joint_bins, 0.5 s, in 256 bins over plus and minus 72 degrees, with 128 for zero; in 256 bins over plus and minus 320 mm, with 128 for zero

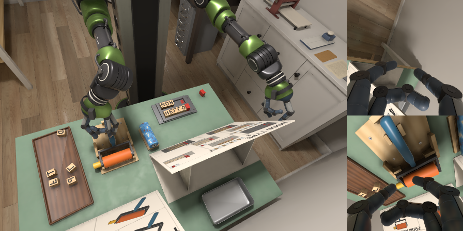R joints 2 -17 105 -42 -87 -55, 400 -319 109, 37 -11 -92, 43 90 6, 7, tips 0 -24 145, 12 21 147, -12 -22 98. L joints 7 -8 95 -26 -20 -148, 570 301 146, 48 9 -87, 82 30 48, 8, tips 0 24 146, 12 -23 147, -12 21 97. Torso joints 817. Base. Camera 726 -272 719, -44 30 -85, 40 91 12

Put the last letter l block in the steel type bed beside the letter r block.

160 156 94 143 157 47 15 128 128 128 128 128 128 128 128 128 128 128 128 128 128 128 16 128 128 128 128 128 128 128 128 128 128 128 128 128
